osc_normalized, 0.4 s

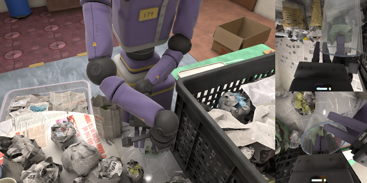R 390 -128 114, -21 0 -98, -97 8 21, 2. L 363 -172 133, 71 -41 -57, 57 82 11, 7. Camera 717 -340 721, -67 31 -68, 41 91 0

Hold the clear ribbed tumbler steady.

[-0.009, 0.001, -0.059, -0.015, -0.001, -0.012, 0.27, 0.000, 0.000, 0.000, 0.000, 0.000, 0.000, 0.86]
